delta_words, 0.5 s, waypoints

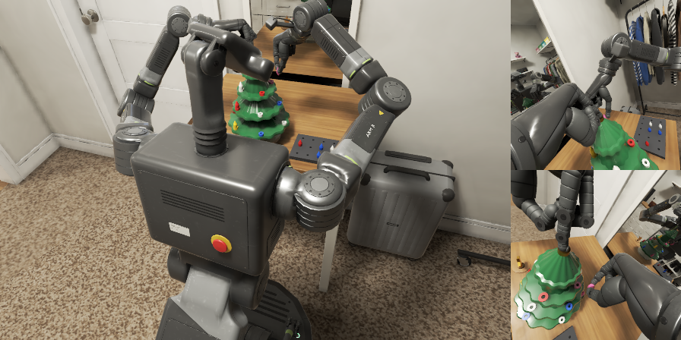R 39 550 1014, -17 98 -6, -34 0 94, 2, tips 18 34 124, 16 55 125, 6 45 62, -10 43 56, -22 41 51. L -41 477 987, 57 81 -14, -78 48 -40, 0, tips 21 -44 80, 17 -47 124, 6 -44 74, -10 -40 66, -22 -39 60. Base. Camera 1596, -5 70 71, 100 7 0

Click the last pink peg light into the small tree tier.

R right 1 down 1 near 1 close 2t500514495i503487495m500500501r500499500l501499500 L right 1 down 8 tipleft 1t499500500i500502499m500500500r500500500l500500500 B500500500
